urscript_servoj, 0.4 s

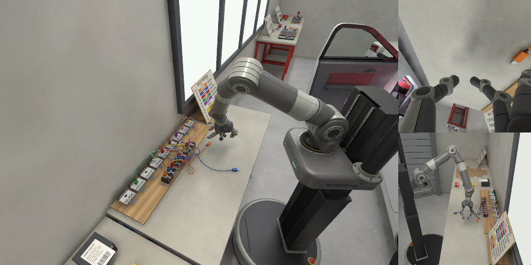R joints -3 56 -39 114 5 29 -28, 389 -337 96, -29 -35 -89, 94 -30 -19, 24, tips 0 -25 176, 30 122 159, 0 23 178, -30 124 157. Torso joints 901. Base. Camera 528 639 951, 4 -76 -65, -100 -4 -1
servoj([-0.0504, 0.9856, -0.6768, 1.9897, 0.0879, 0.5148, -0.4817])
rq_move(215)
set_thumb([0.000, -0.025, 0.176])
set_index([0.030, 0.122, 0.159])
set_middle([0.000, 0.023, 0.178])
set_ring([-0.030, 0.124, 0.157])
set_torso([0.901])
set_base([0.000, 0.000, 0.0000])

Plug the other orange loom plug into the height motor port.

servoj([-0.0477, 0.9936, -0.6702, 1.9882, 0.0951, 0.5022, -0.4743])
rq_move(214)
set_index([0.030, 0.126, 0.156])
set_middle([0.000, 0.022, 0.178])
